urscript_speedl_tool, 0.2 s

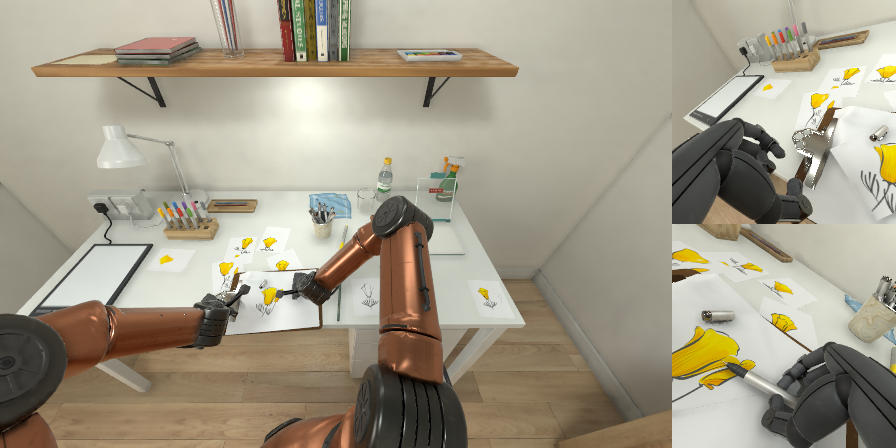R -143 768 494, -36 93 -3, -9 0 100, 2, tips 14 28 91, 16 45 92, 5 38 52, -9 36 48. L -295 651 370, 21 91 35, 86 -1 -51, 16, tips 14 -19 90, 14 -59 91, 5 -37 62, -8 -34 56. Camera 770, 0 68 74, 100 0 0

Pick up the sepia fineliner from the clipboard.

speedl(in_tool([0.000, 0.000, 0.000, 0.00, 0.00, 0.00]), a=5) # right
rq_move(254) # right
set_thumb([0.000, 0.000, 0.000]) # right
set_index([0.000, 0.000, 0.000]) # right
set_middle([0.000, 0.000, 0.000]) # right
set_ring([0.000, 0.000, 0.000]) # right
speedl(in_tool([0.000, 0.000, 0.000, 0.00, 0.00, 0.00]), a=5) # left
rq_move(205) # left
set_thumb([0.000, 0.000, 0.000]) # left
set_index([0.000, 0.000, 0.000]) # left
set_middle([0.000, 0.000, 0.000]) # left
set_ring([0.000, 0.000, 0.000]) # left
